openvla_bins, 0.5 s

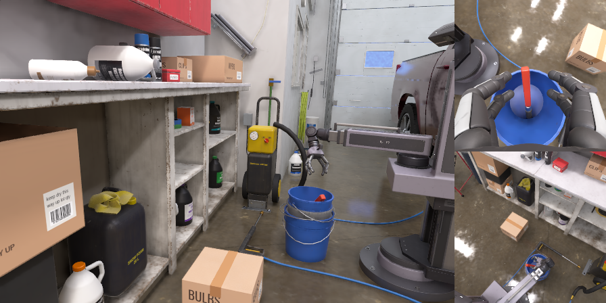R 510 116 1733, 1 91 -42, -98 -8 -19, 59, tips 18 -38 146, 18 37 147, -18 38 147, -18 -38 146. Camera 1004, 2 -98 -22

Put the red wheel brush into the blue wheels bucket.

128 120 126 128 128 128 120 128 128 128 128 128 128 128 128 128 128 128 128
